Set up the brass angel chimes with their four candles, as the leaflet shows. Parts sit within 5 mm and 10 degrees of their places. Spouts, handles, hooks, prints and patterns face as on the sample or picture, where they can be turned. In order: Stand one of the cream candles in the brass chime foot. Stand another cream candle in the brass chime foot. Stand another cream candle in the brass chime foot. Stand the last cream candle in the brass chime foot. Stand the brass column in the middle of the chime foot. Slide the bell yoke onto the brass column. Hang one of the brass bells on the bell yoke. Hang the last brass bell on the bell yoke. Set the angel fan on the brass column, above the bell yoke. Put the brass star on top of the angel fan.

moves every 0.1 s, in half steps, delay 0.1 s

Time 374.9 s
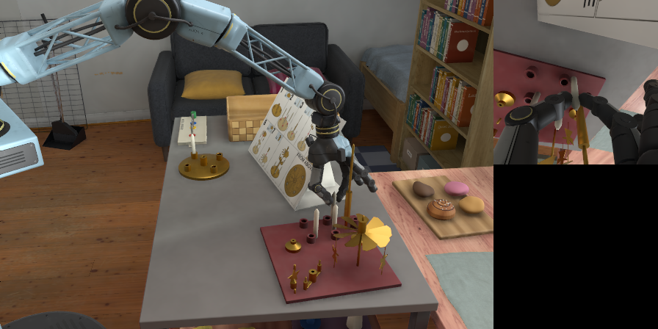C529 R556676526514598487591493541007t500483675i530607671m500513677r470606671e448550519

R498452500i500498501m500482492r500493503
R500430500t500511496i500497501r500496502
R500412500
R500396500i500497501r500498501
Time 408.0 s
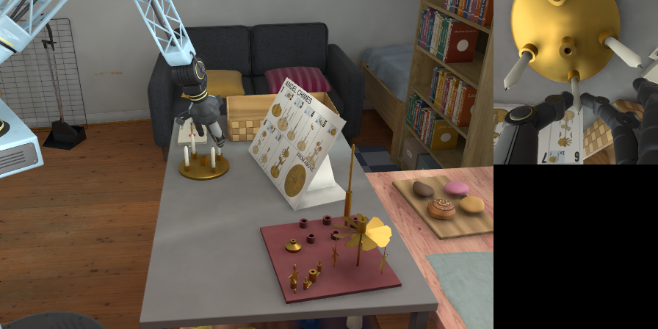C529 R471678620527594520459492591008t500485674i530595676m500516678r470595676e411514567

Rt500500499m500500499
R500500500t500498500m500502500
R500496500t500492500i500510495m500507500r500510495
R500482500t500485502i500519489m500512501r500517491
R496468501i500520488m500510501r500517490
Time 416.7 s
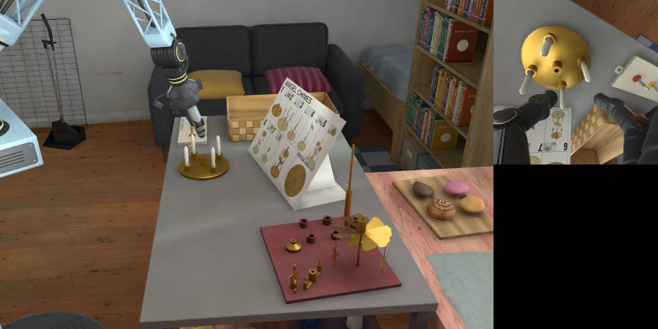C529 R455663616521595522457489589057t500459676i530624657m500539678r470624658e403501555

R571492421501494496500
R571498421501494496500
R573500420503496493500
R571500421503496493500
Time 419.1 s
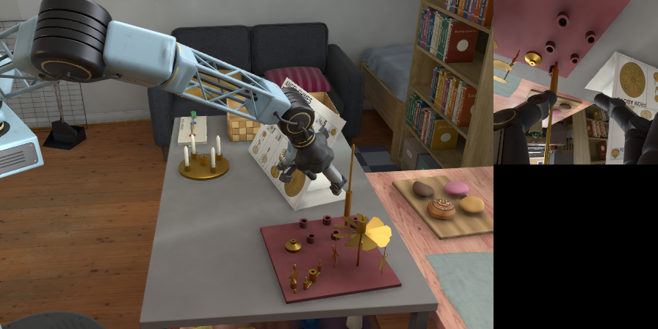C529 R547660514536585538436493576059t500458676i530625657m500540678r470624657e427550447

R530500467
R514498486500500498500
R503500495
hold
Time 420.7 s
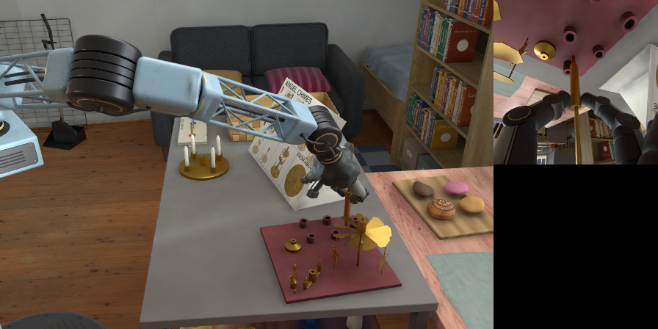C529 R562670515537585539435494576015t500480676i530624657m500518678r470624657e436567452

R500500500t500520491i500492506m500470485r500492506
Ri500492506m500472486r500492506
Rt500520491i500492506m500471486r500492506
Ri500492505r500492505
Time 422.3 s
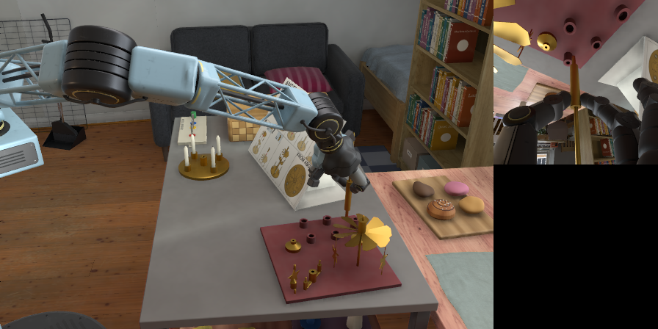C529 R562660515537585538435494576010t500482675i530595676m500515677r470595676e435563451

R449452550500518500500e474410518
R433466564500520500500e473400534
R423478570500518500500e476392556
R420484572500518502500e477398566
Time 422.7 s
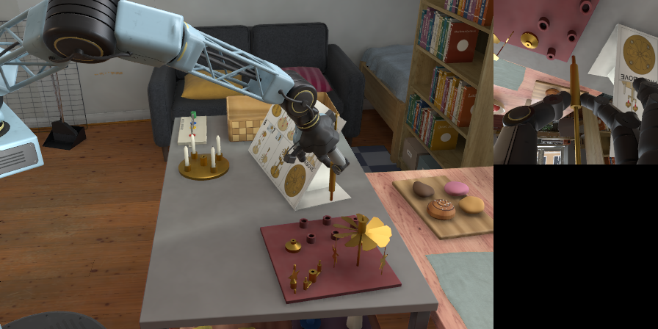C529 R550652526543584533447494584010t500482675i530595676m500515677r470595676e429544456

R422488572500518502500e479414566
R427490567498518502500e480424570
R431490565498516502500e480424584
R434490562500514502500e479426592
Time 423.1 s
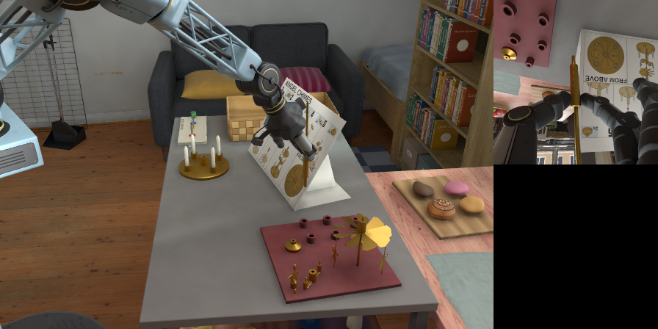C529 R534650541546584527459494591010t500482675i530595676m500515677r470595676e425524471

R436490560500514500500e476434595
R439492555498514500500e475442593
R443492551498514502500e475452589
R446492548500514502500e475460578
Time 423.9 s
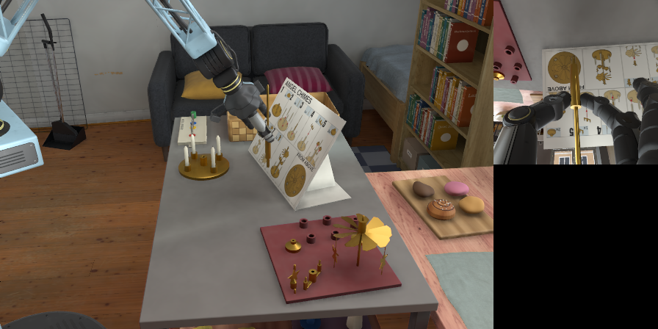C529 R509646564551585517478493597010t500482675i530595676m500515677r470595676e414501507

R427490567500518500500e481482539
R418488577500520500500e479482548
R415488579498520502500e478484554
R414488577498520502500e478486556
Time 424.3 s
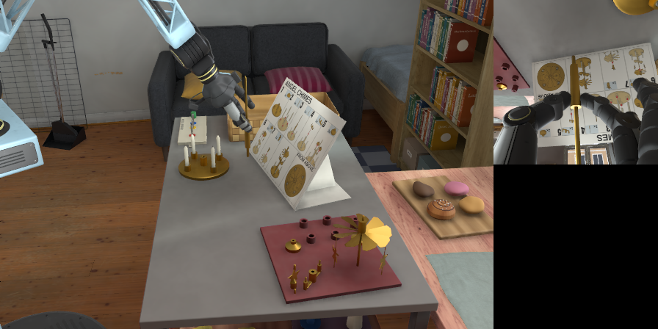C529 R493644578553584511491493599010t500482675i530595676m500515677r470595676e410497514

R416488577500520500500e480488556
R416488577500520500500e482492557
R416488577500520502500e484496557
R418498577500522502500e491504562
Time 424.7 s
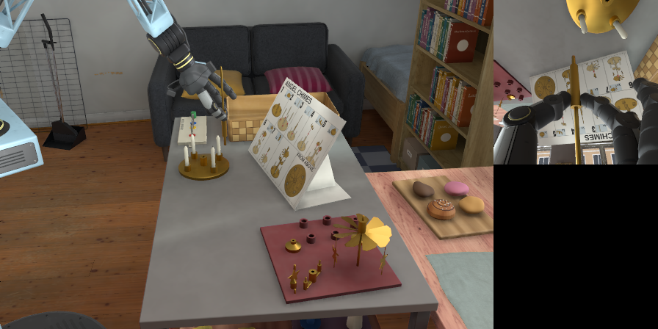C529 R475642595554584503506493600010t500482675i530595676m500515677r470595676e405494526

R420514574500524500500e504518570
R433540564498524500500e523536573
R450566548498524502500e539554573
R472574526500520502500e542556563
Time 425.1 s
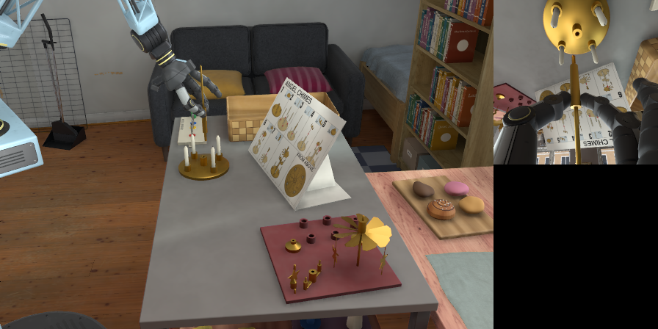C529 R460647609553584493524493597010t500482675i530595676m500515677r470595676e406498541

R489560510500514500500e534544541
R496534501
R498512500502502500500
R500500500
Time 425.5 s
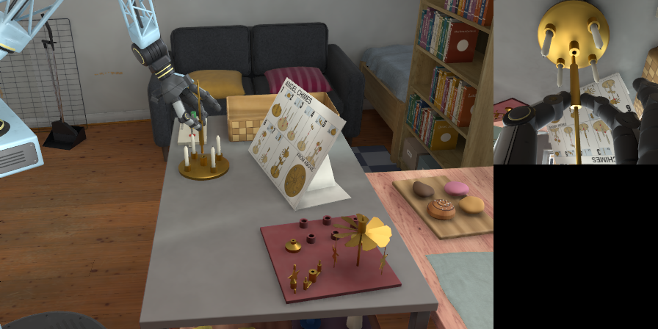C529 R457658611552584488532493594010t500482675i530595676m500515677r470595676e413508551

hold
hold
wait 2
R500502500
R500508500
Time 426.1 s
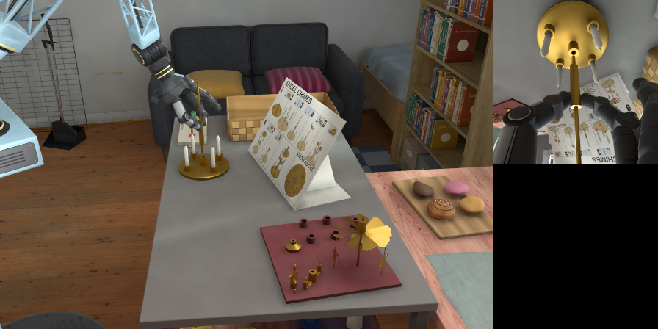C529 R457658611552585489533493594010t500482675i530595676m500515677r470595676e413508551

R500510500502500500500
R500510500
R500510498
R500510500
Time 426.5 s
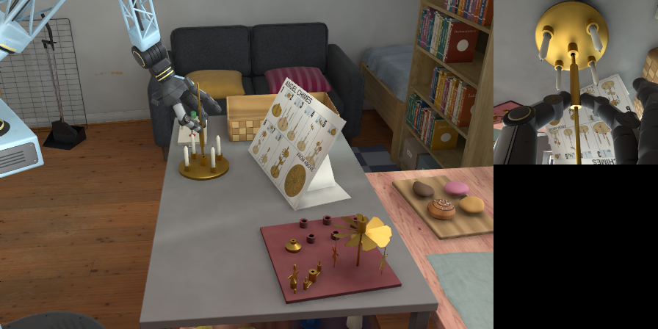C529 R458660611552585489533492594010t500482675i530595676m500515677r470595676e414509552

R500508500
R500508500
R500508498
R500510500
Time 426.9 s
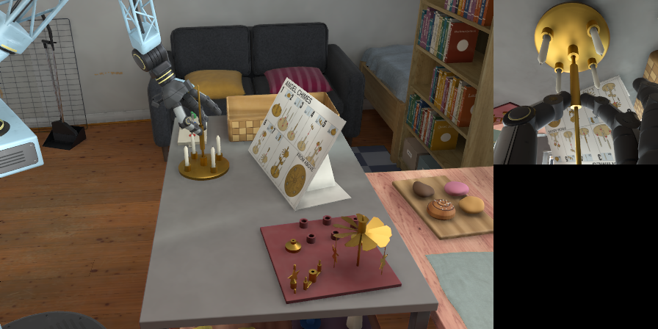C529 R458662611552585489533492594010t500482675i530595676m500515677r470595676e415510552

R500510500
R500510500
R498508500
R498508500
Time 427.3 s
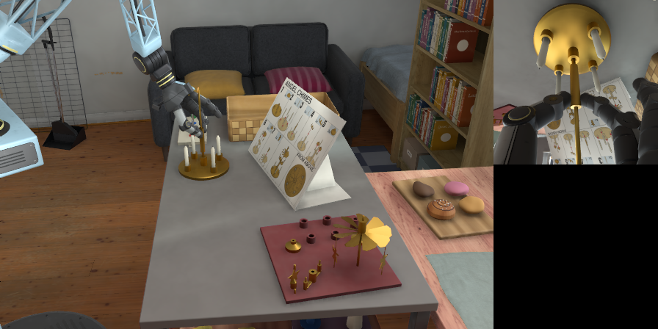C529 R458665611552585489533492594010t500482675i530595676m500515677r470595676e417512554

R500510498
R500510498
R500510500
R500508500
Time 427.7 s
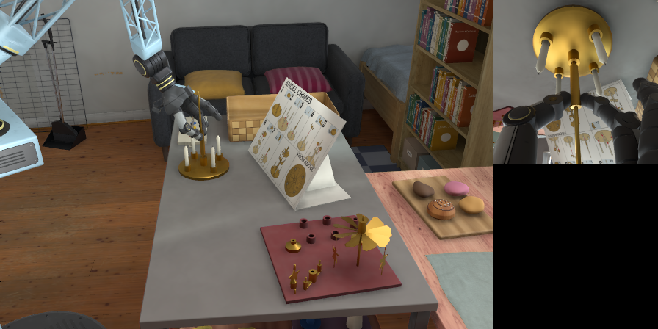C529 R458667611552585489533492594010t500482675i530595676m500515677r470595676e418514555

R500508500
R500508500
hold
R498502500
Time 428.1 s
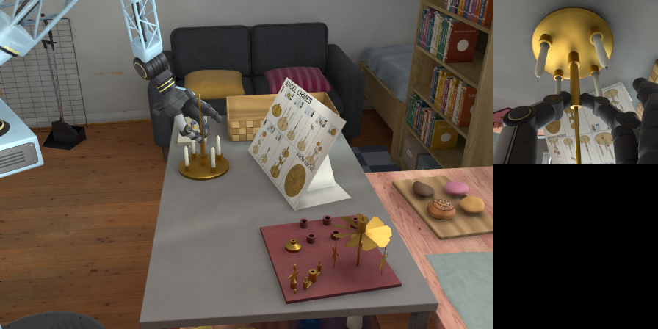C529 R458669611552585489532492594010t500482675i530595676m500515677r470595676e418515555

hold
hold
Rt500515494m500478490
R500500500500498500500t500505498m500492497
Rt500499500m500500501
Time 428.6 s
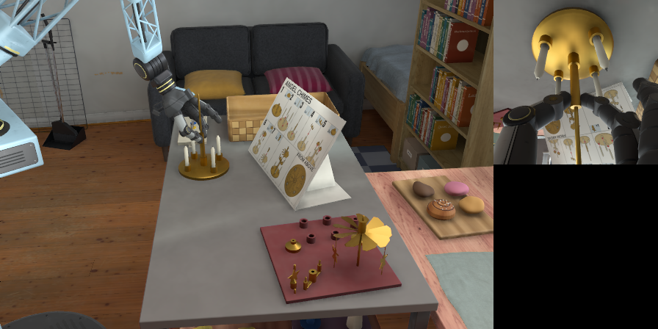C529 R458669611552585489532492594010t500482675i530595676m500515677r470595676e418515555

Rm500501500
Rt500499500
Rt500499500m500500499
Rt500497500m500502499
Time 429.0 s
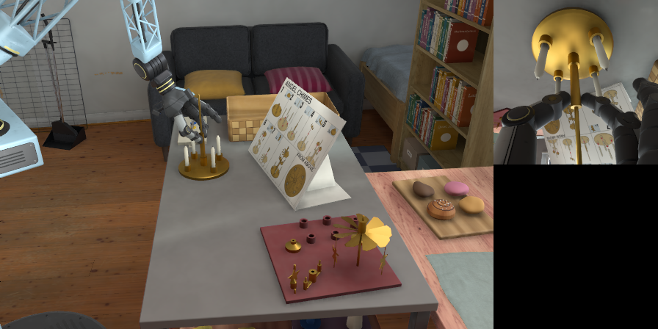C529 R458669611553584490532492595014t500480675i530595676m500518678r470595676e418515555

R500498500t500492500i500510495m500507500r500510495
R500484500t500488500i500517491m500512500r500517491e498492488
R500464500500502500500t500487501i500517490m500513501r500517490
R502434498t500487501i500516489m500512501r500516490
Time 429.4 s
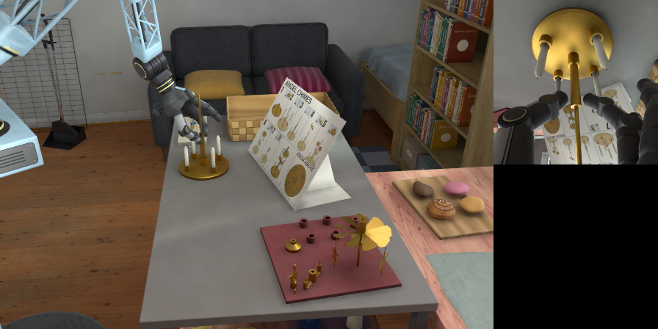C529 R458668612553584490532492595028t500473675i530604672m500524677r470604672e418514554

R502410500i500514490m500509501r500513491
R500396500i500510492r500510492e447436457
R502392498i500506495e446438451
R512396486500498500500r500503497e443440446
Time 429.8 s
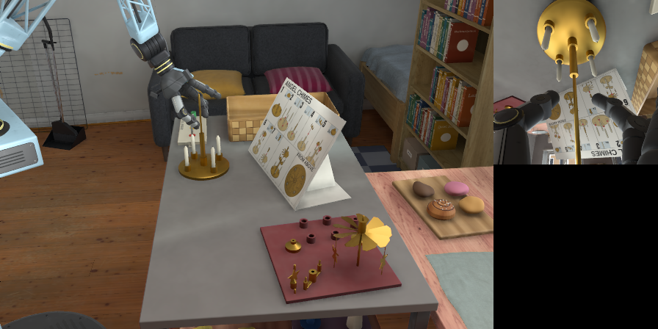C529 R458651611553584490532492594052t500462676i530622660m500536678r470622660e409503547

R524406470500496500500r500504496e445446441
R542440443500492500500e463460441
R560480425500488500500e485476442
R568512415498486500500e504494447
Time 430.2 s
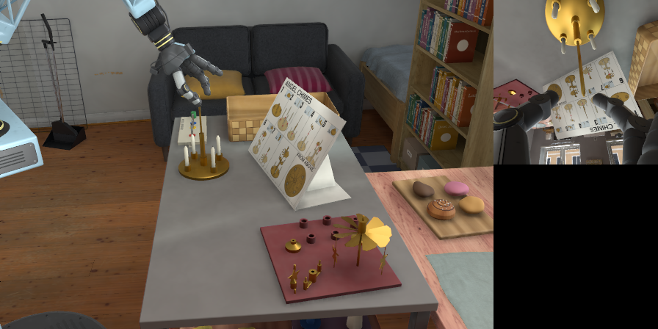C529 R462632605553584491529491595053t500461676i530625657m500537678r470622660e398491535

R566528413500486500500e515504453
R564534416500486500500e520508455
R564534414500486500500e522512456
R564534416500486500500e524514454
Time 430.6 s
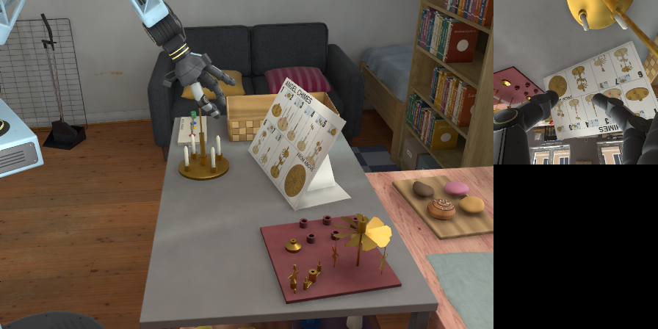C529 R477636587553584496519492598053t500461676i530625657m500537678r470622660e401491524

R564534416500486498500e526516454
R564534416500486498500e529520451
R564534416500486500500
R564532414500486500500
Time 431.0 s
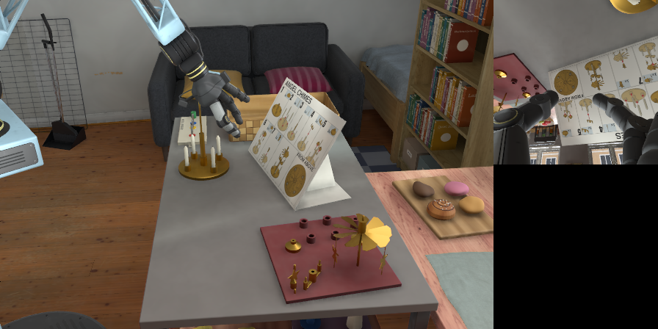C529 R490644569553584502508493599053t500461676i530625657m500537678r470622660e406495514

R560534414500486498500
R558532413500486498500
R553534409500486500500
R549532406502486500500
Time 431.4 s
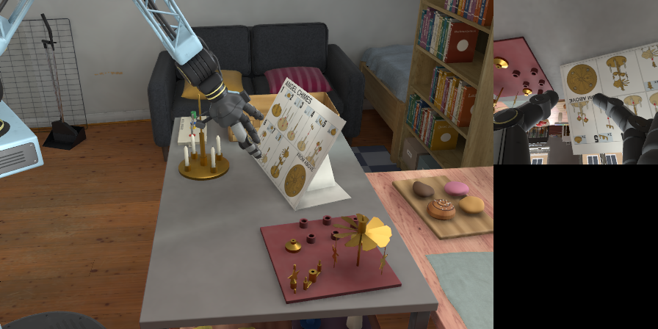C529 R504651550553585507497493600053t500461676i530625657m500537678r470622660e413500504

R544534403500486498500
R538532399500486498500
R534532400500486498500
R532532398500486498500
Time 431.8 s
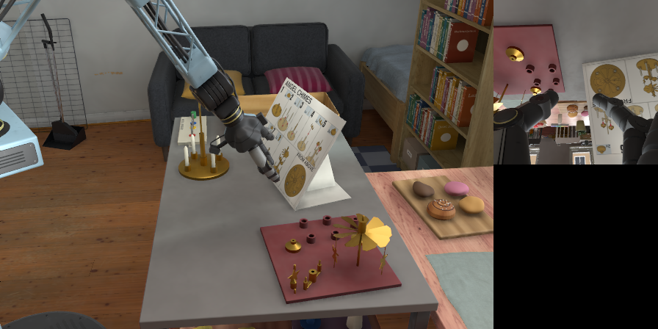C529 R513659530552585513487494599053t500461676i530625657m500537678r470622660e417507489

R532534398500486500500
R532534398500486500500
R532534398500486500500
R531534396500486498500
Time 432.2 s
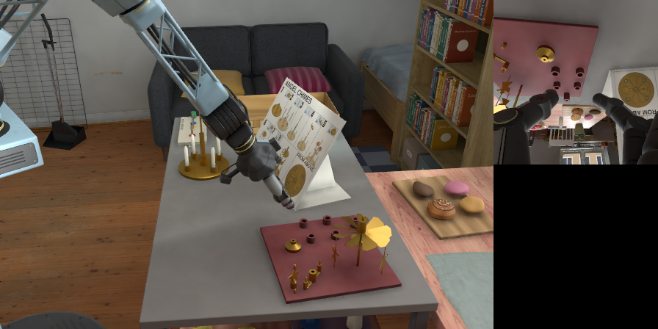C529 R520666508550585518476494597053t500461676i530625657m500537678r470622660e419515475

R532532398500486498500
R530534399500488498500e510548446
R530532401500488500500e511550450
R530532403500488500500e512552456
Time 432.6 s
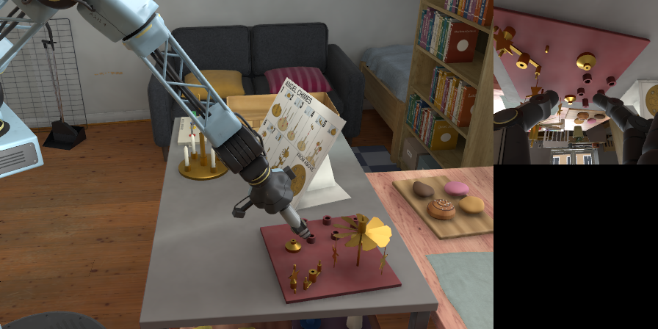C529 R527673486548584523466494594053t500461676i530625657m500537678r470622660e422525465

R527530411500488498500e513550462
R520522432500490498500e510538472
R514514456e505526481
R505506479
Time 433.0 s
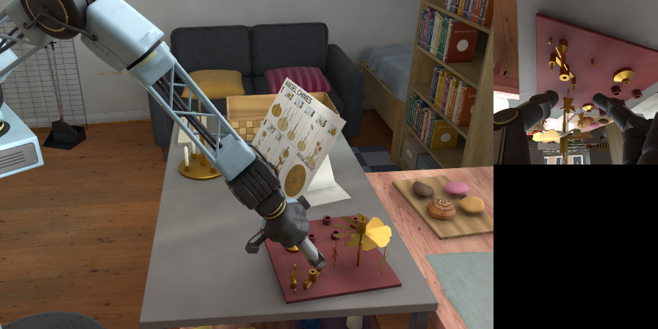C529 R532679468546584528457494590053t500461676i530625657m500537678r470622660e425535457

hold
R500498500
hold
R500500500500498500500
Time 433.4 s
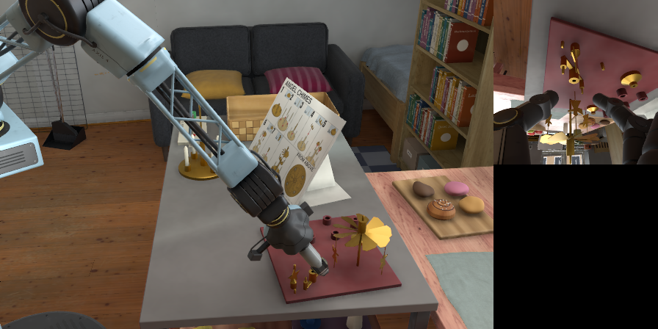C529 R533680465546584528457494590053t500461676i530625657m500537678r470622660e425536455

hold
R500504500t500504500m500496500r500503497
R500514500t500507500m500493500
R500528500t500510500m500490500
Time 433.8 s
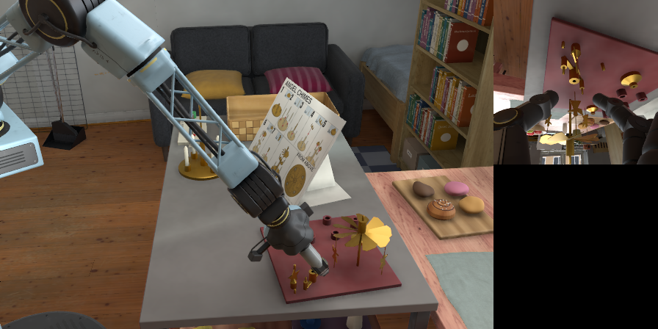C529 R533680465546584528456494590052t500461676i530625657m500537678r470622660e425537455

R500538500t500511500m500489500
R500540500t500512500m500489500
R500532500t500502500m500498500
R498520500t500507498i500497502m500490497r500502498
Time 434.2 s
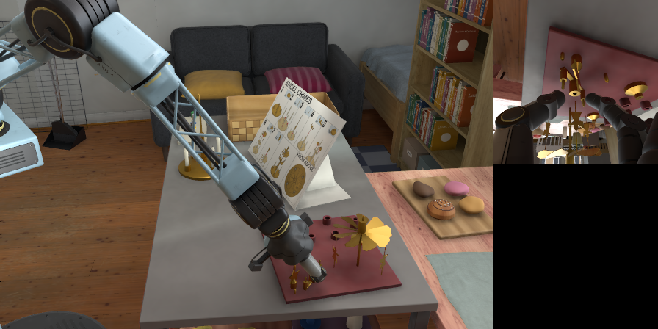C529 R533688465546584528456494590028t500473676i530625657m500524678r470621660e427542453

R498508500t500502500i500500499m500498500r500504496
Rt500505500i500501499m500496500r500504496
Rm500498501
Rt500506498i500499502m500490497r500503497
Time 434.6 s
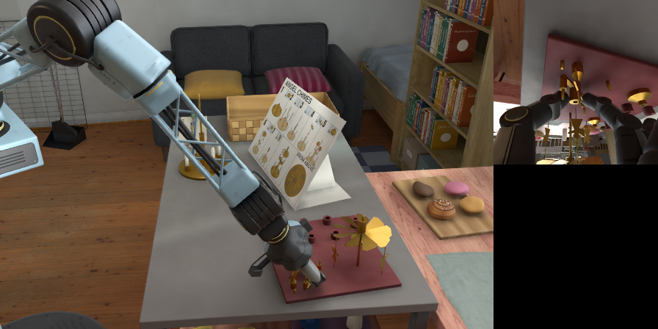C529 R533690464546584528456494590019t500478676i530624657m500519678r470620661e427544452

Rt500513495i500493506m500480492r500499501
Rt500511496m500483493r500495504
Ri500492506r500493505
Rt500509497i500492506m500486495r500493505
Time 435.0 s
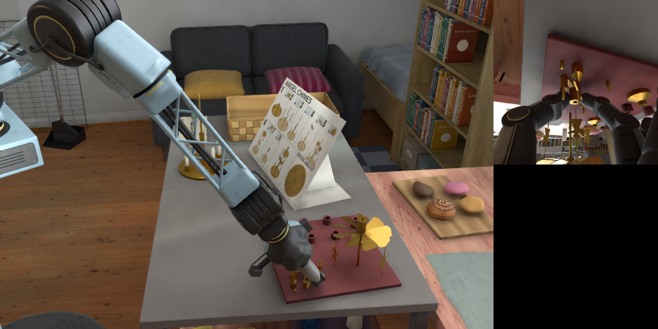C529 R533690464546584528456494590013t500480675i530619661m500516677r470617663e427544452

Ri500492506m500487495r500493505
Rt500508497i500492505r500492505
R500490500500502500500i500492505m500488496
R500476502500506500500t500507498i500492505m500489496
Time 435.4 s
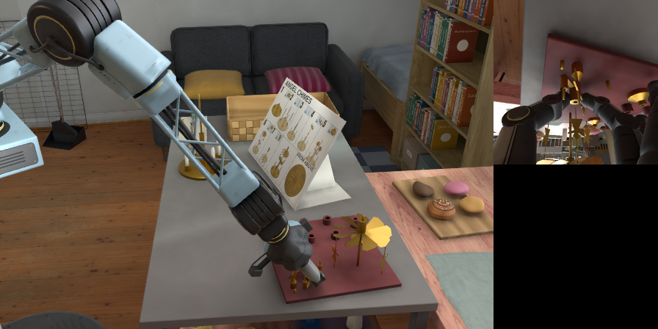C529 R533690464546584528456494590013t500480675i530610668m500516677r470608670e427544452

R497454505500514500500i500492505r500496502
R493434509500526500500i500492504r500496502e478434528
R491422520498534500500m500490496r500496502e474422540
R484426531498536500500t500506498i500496502r500496502e476420554
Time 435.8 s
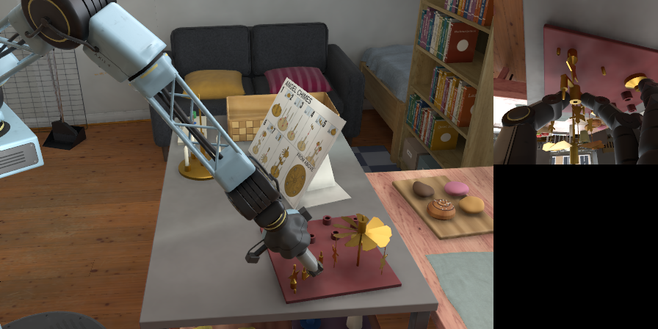C529 R533682465549584523466494594014t500480675i530600674m500517678r470602673e425536456

R478436546500536500500i500497501r500496502
R474446556500538500500m500491497
R467456565500538500500r500498501
R461462579500538502500t500505498r500498500
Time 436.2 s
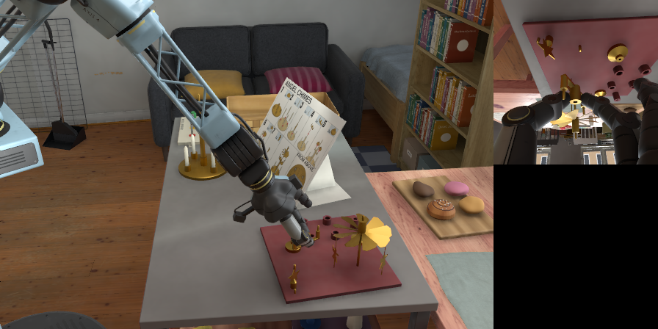C529 R528667474554584509493494600014t500480675i530595676m500517678r470598675e419520467

R458468583498538502500
R458470587498538500500m500492497r500498500
R458472585498536500500
R458470583500536502500
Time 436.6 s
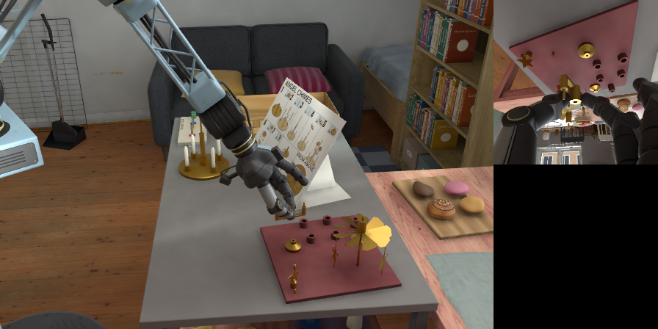C529 R519659493554584491525494597014t500480675i530595676m500517678r470595676e416507485

R458470587500538502500m500491497
R458470587498538500500
R458472585498538500500
R460470587500538502500
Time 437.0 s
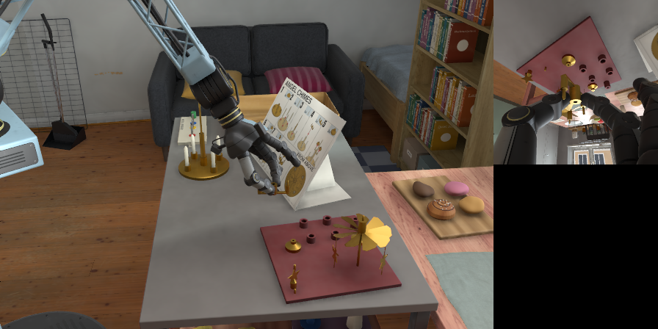C529 R511654508551584478548494588014t500480675i530595676m500517678r470594676e414502499

R460470587500538502500
R462470586498538502500
R462470586498538500500e499498551
R462470586500538500500e503502546
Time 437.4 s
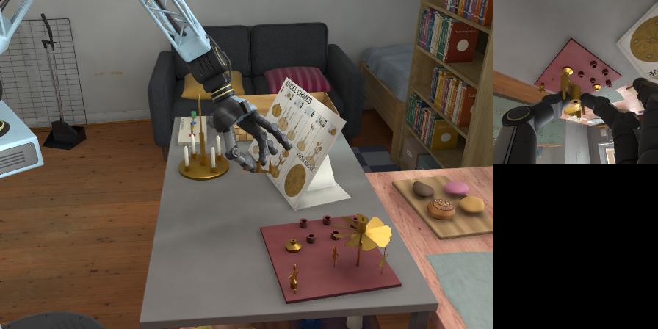C529 R502647526542584465571494571014t500480675i530595676m500517678r470594676e412499512

R462470584500538500500e503504548
R464470586500538502500e505506550
R462472588500538502500e507510549
R464470586500538500500e507512549
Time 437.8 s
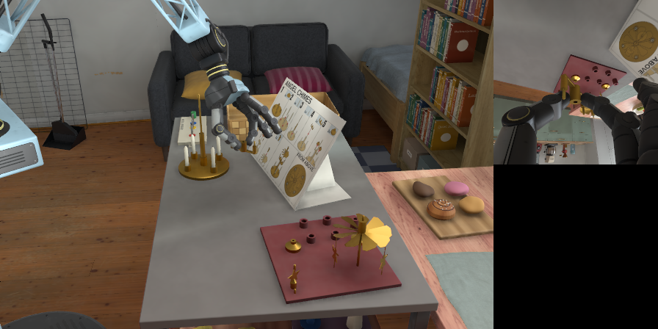C529 R493641544531584455587493548014t500480675i530595676m500517678r470594676e412499523

R464470584498538500500e507514547
R464470584498538502500e509516547
R462470584500538502500e509516547
R464470582500538500500e507518546
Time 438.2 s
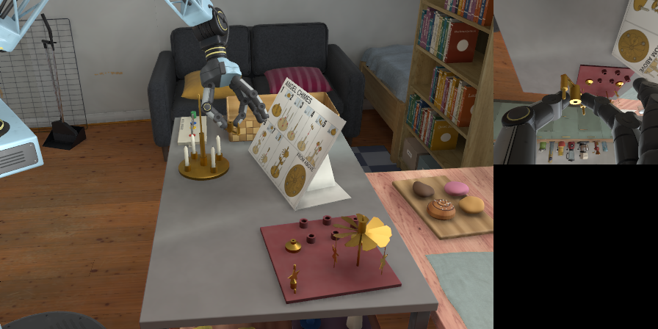C529 R484634561517584448597493521014t500480675i530595676m500517678r470594676e413502533

R464470582500536500500e507520546
R464472582498538500500e509520545
R462470582498538500500e509520545
R462470582500538500500
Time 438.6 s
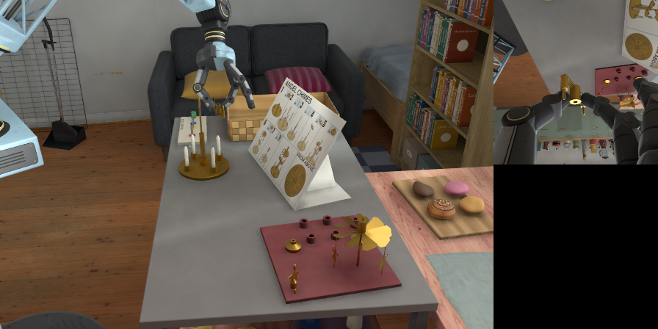C529 R475628579502584445600493494014t500480675i530595676m500517678r470594676e414505543

R461472580500538502500
R463472580500538502500
R465474578500538500500
R464478574500538500500e507524533
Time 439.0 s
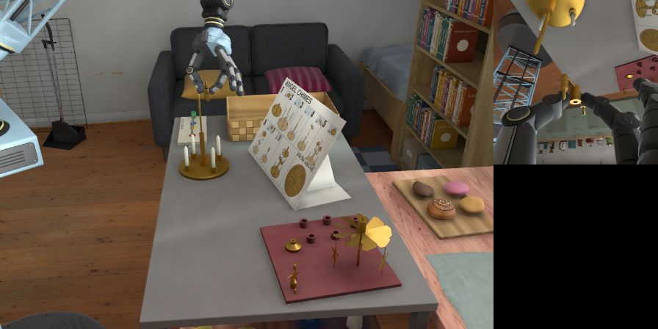C529 R466621597487584447594493466014t500480675i530595676m500517678r470594676e414509552

R469488561500534500500e510524525
R478502544500528502500
R487508524500520502500
R496506511
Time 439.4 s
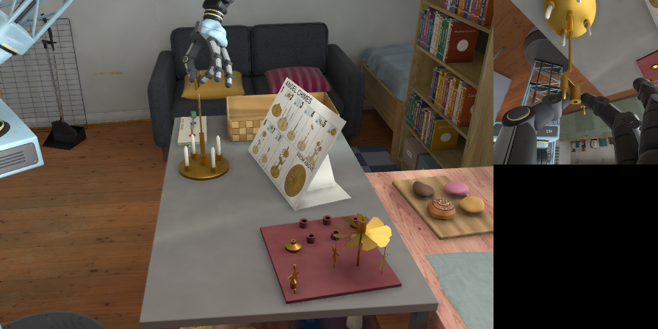C529 R459619610474584452582493444014t500480675i530595676m500517678r470594676e416514558

R500502502500502500500
R500500500
hold
hold
hold
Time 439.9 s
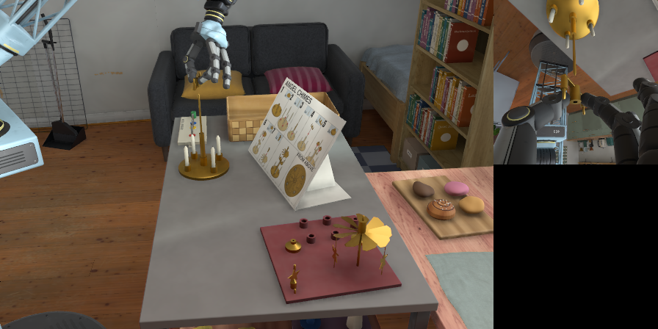C529 R459619612472584453580493440014t500480675i530595676m500517678r470594676e416515559

R500500498
hold
hold
R500500500
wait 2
R500504500
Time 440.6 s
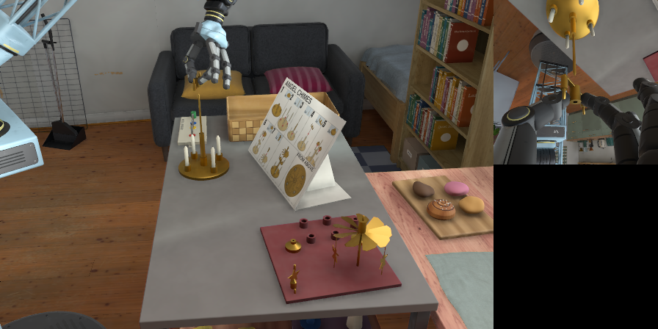C529 R459620612472584453580493440014t500480675i530595676m500517678r470594676e416515559

R500508500
R502510502
R502510502500500498500
R500510500
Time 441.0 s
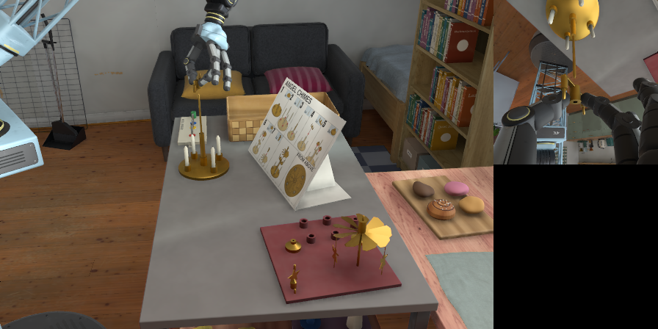C529 R459621612472584453580493440014t500480675i530595676m500517678r470594676e417516560

R500510500
R500510500
R500510502
R500508500
